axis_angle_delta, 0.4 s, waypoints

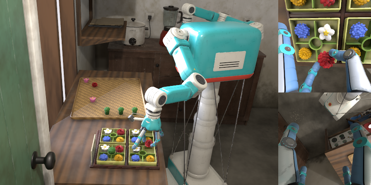R 353 21 280, 0 0 -100, 0 100 0, 126, tips 0 -73 123, 72 0 123, 0 72 123, -72 0 123. L -409 565 69, -3 9 -100, 90 44 2, 29, tips 0 21 123, 90 0 114, 0 -21 123, -90 0 113. Base. Camera -1352 978 792, 84 -32 -43, -33 -94 5

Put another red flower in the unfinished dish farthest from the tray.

right position: 0.1 0.0 -0.1
left position: -0.5 -0.1 -0.3; rotation: -0.01 0.92 -0.40 0.3; gripper: 1.4; thumb: 0.0 -0.3 -0.1; index: 0.3 0.0 -0.3; middle: 0.0 0.4 -0.1; ring: 0.0 0.0 0.0
base: 0.0 0.0 0.0
